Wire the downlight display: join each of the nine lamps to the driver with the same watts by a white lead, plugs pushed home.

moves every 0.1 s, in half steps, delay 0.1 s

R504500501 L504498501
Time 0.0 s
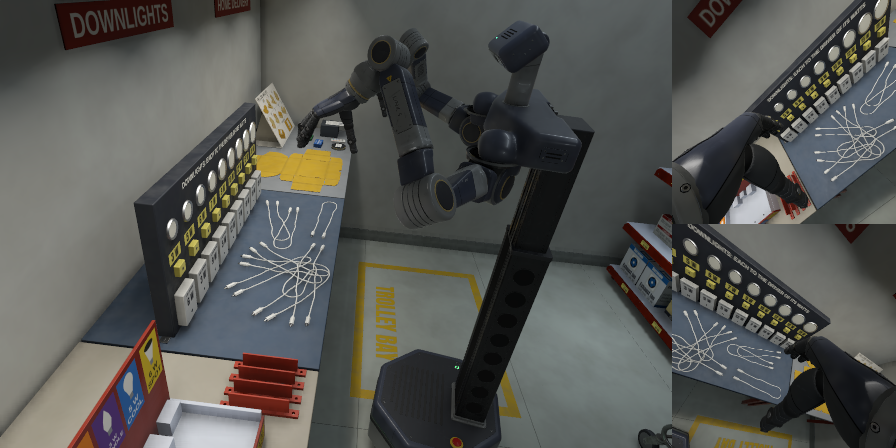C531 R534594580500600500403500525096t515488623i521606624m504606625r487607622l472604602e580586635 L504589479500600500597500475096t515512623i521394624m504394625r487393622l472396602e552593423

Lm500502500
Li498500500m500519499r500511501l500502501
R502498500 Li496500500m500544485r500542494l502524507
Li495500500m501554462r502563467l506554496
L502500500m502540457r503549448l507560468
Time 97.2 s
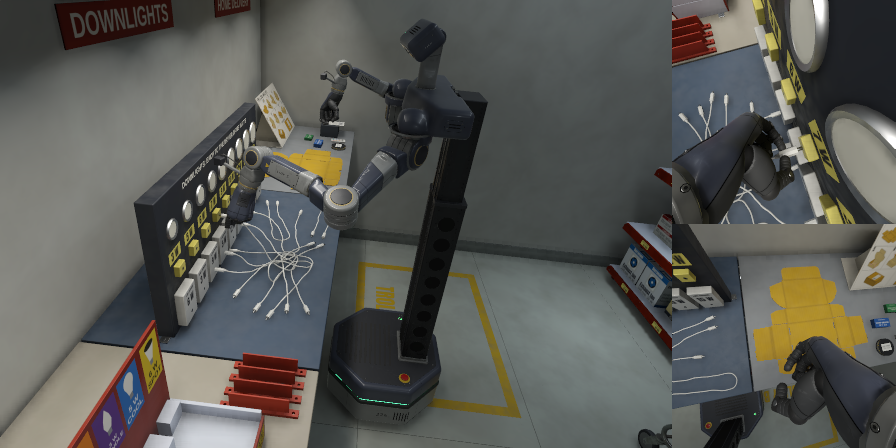C531 R508643696522582447435553555010t517529606i518565608m506543575r490541566l479539559e587614719 L430675533461577551504447584001t517465606i519444608m507455562r490457556l478458551e516634488

Lt502483490i503515490
L500498500t502481488i504518488
Lt503478486i505520486
Lt504476483i505522483
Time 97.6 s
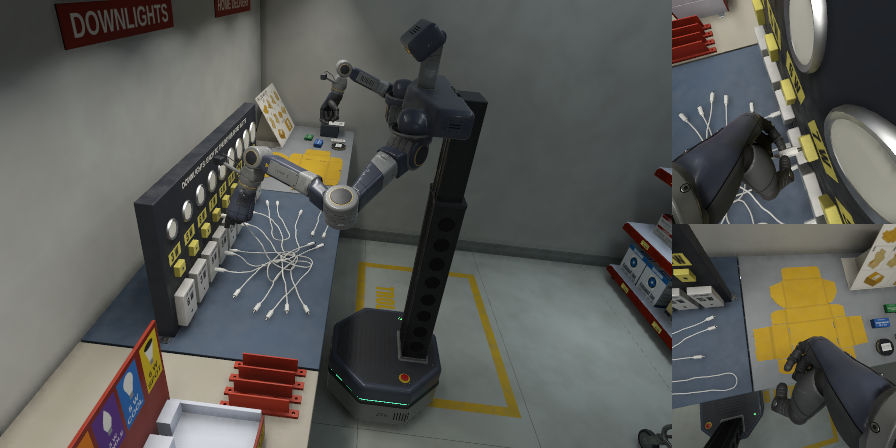C531 R508643696522582447435553555010t517529606i518565608m506543575r490541566l479539559e587614719 L430675533461577551504447584001t517465606i519444608m507455562r490457556l478458551e516634488

Lt504474481i506524481
Lt504473480i506525479
hold
hold
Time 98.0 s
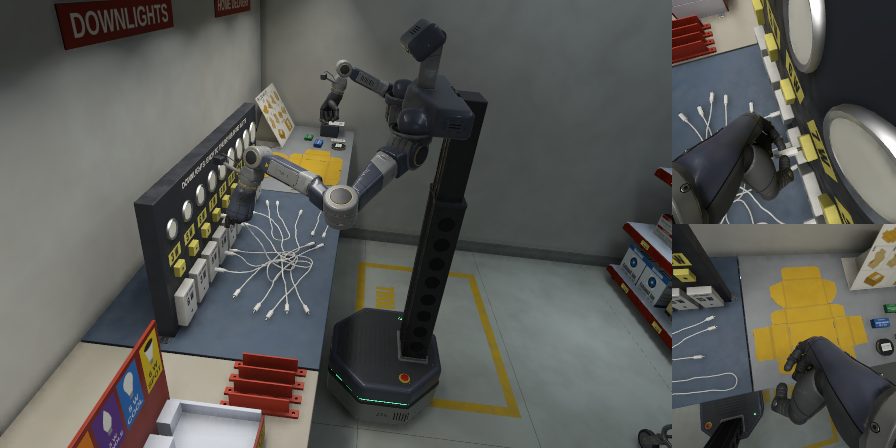C531 R508643696522582447435553555010t517529606i518565608m506543575r490541566l479539559e587614719 L430675533461577551504447584000t517465606i519444608m507455562r490457556l478458551e516634488

hold
hold
L500496498
L498494498
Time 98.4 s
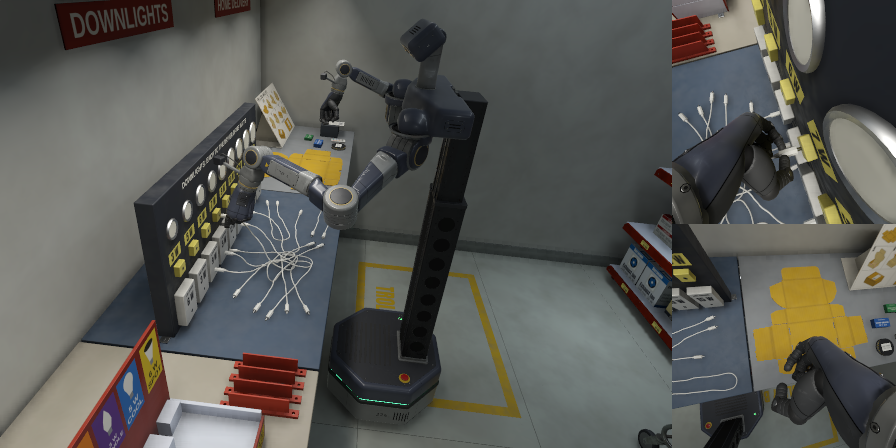C531 R508643696522582447435553555010t517529606i518565608m506543575r490541566l479539559e587614719 L430675533461577551504447584000t517464606i519444608m507455562r490457556l478458551e515634488

L496496498
L496498498
L496500500
L496500502
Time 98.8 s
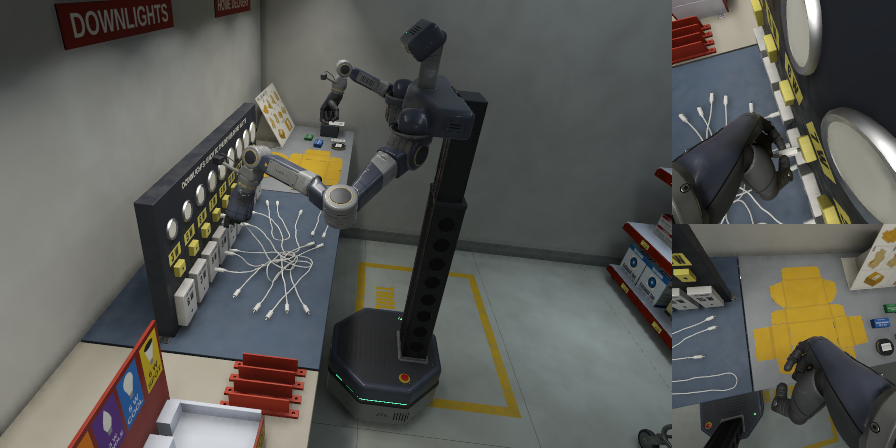C531 R508643696522582447435553555010t517529606i518565608m506543575r490541566l479539559e587614719 L429675533461577551504447584000t516464606i519444608m507455562r490457556l478458551e515634489

L494498506
L494494506
L492490506
L490490506
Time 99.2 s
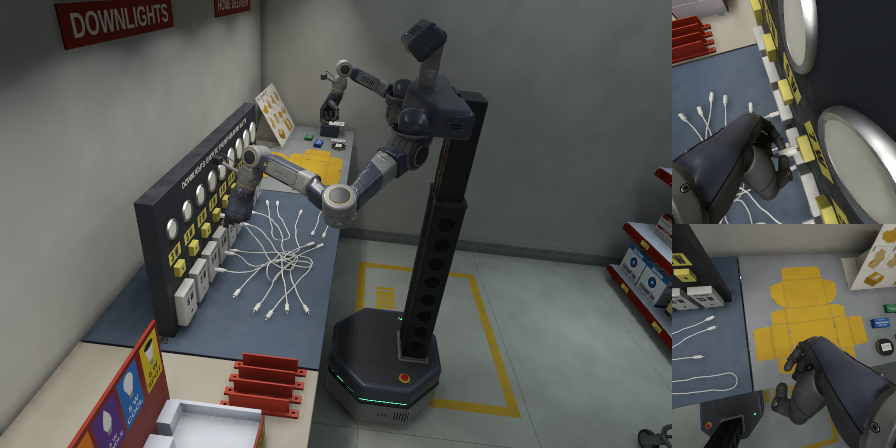C531 R508643695522582447435553555010t517529606i518565608m506543575r490541566l479539559e587614719 L429674534461577550503447584000t516464606i518443608m507455562r490457556l478458551e514634490

L486492506
L482492506
L482492508t507475482
L484490510
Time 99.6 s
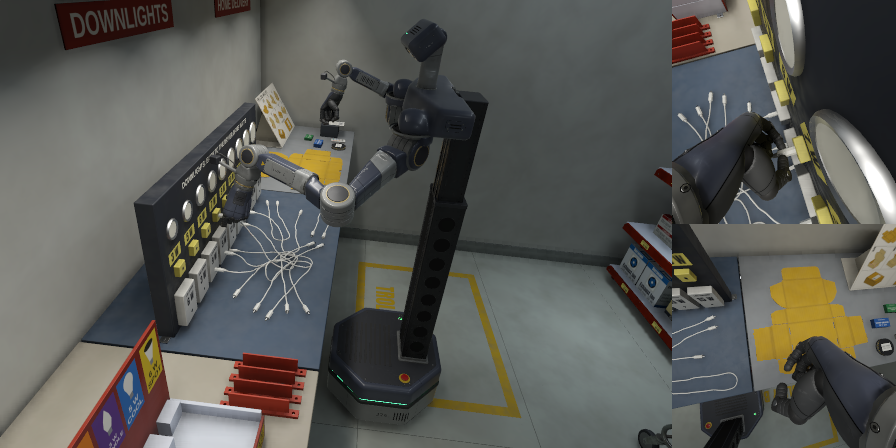C531 R508643695522582447435553555010t517529606i518565608m506543575r490541566l479539559e587614719 L428674534461577550503446584000t515463605i518442608m507455562r490457556l478458551e513633491

L484490512
L486488512
L488490508
L492492506
